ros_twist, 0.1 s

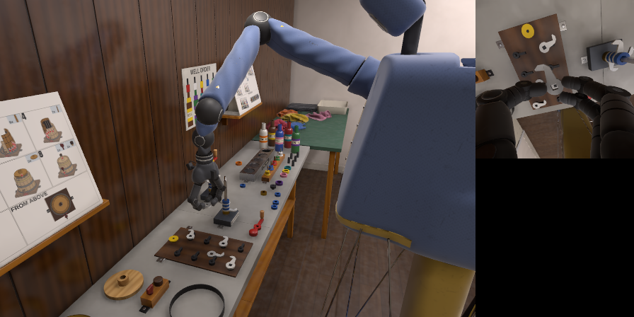R 621 179 165, 0 -1 -100, -14 -99 1, 21, tips 0 -24 159, 15 20 160, -15 19 160. Base. Camera 10 971 736, 48 -80 -36, -86 -51 -1

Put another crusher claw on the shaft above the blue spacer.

twist: {linear: {x: 0.008, y: -0.131, z: 0.079}, angular: {x: -0.03, y: 0.03, z: 1.33}}
gripper: {position: 0.006}
thumb: {thumb_x: 0.000, thumb_y: 0.000, thumb_z: 0.000}
index: {index_x: 0.000, index_y: 0.000, index_z: 0.000}
middle: {middle_x: 0.000, middle_y: 0.000, middle_z: 0.000}
cmd_vel: {linear: {x: 0.000, y: 0.000}, angular: {z: 0.00}}
